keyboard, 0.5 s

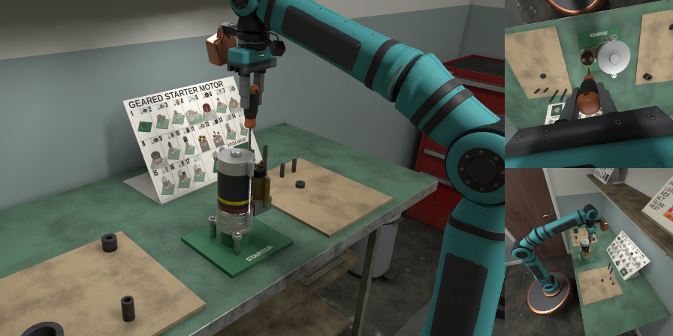R 9 312 991, 0 100 0, -66 0 -75, 31. Base. Camera 654, 2 44 90, 100 -4 0

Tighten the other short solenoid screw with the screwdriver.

> w2 q58 x10
